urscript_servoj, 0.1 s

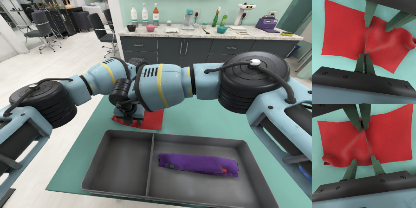R joints 128 -7 -110 77 -87 71 89, 508 101 837, 16 -1 -99, -10 -100 -1, 42. L joints 115 8 -91 54 94 -94 -140, 598 75 836, -20 1 -98, 10 99 -1, 4. Torso joints 364. Base. Head 0 46. Camera 209 0 1267, 70 0 -72, 0 -100 0
servoj([2.2392, -0.1257, -1.9210, 1.3395, -1.5109, 1.2366, 1.5560]) # right
rq_move(158) # right
servoj([2.0037, 0.1442, -1.5818, 0.9357, 1.6438, -1.6464, -2.4513]) # left
rq_move(245) # left
set_torso([0.364])
set_base([0.000, 0.000, 0.0000])
set_head([-0.0008, 0.8007])

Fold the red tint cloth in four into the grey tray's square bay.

servoj([2.2353, -0.1258, -1.9235, 1.3364, -1.5129, 1.2334, 1.5543]) # right
servoj([1.9983, 0.1425, -1.5845, 0.9287, 1.6423, -1.6440, -2.4549]) # left
